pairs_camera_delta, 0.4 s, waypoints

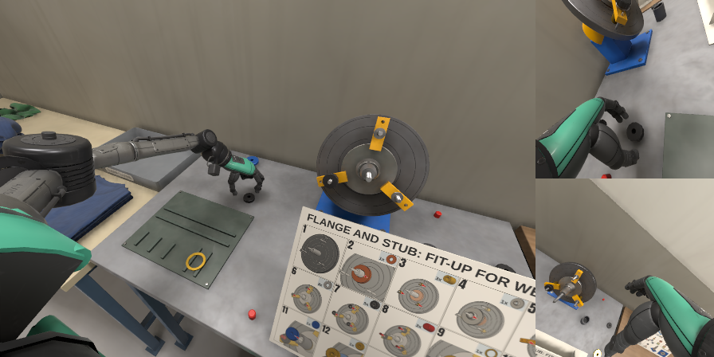R 336 -196 183, 1 76 65, 43 -59 68, 96, tips 15 -12 123, 21 106 124, 4 106 125, -13 107 122, -28 104 102. L -72 39 766, 1 76 65, -97 17 -19, 58, tips 15 -10 124, 23 -83 125, 6 -83 125, -10 -40 66, -21 -39 59. Base. Head 26 39. Camera 567, -1 -76 -65

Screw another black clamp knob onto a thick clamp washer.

R: position x=+0 y=+0 z=+0 | L: position x=+7 y=+10 z=+4 grip=-11 thumb thumb_x=+0 thumb_y=-6 thumb_z=+0 index index_x=+0 index_y=+5 index_z=+0 middle middle_x=+0 middle_y=+5 middle_z=+0 ring ring_x=+0 ring_y=+0 ring_z=+0 little little_x=+0 little_y=+0 little_z=+0 | base forward=+0 left=+0 turn_left=+0.0
